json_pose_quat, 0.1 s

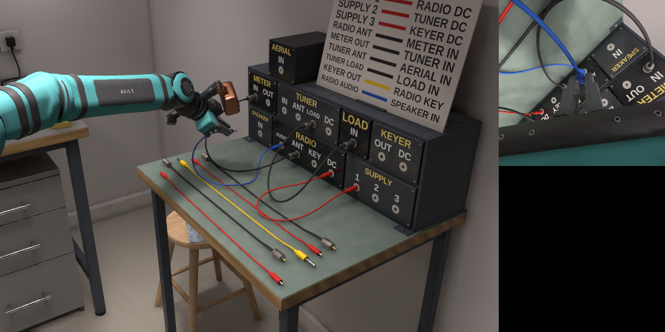R 910 173 127, 75 -1 -66, 41 80 45, 11. Camera 15 -841 688, 62 64 -45, 72 -70 -1
{"arm": {"position": [0.910, 0.173, 0.127], "rotation": [0.390, 0.294, 0.864, 0.126], "gripper": 0.011}}

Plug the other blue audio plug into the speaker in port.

{"arm": {"position": [0.988, 0.188, 0.123], "rotation": [0.401, 0.222, 0.868, 0.189], "gripper": 0.000}}
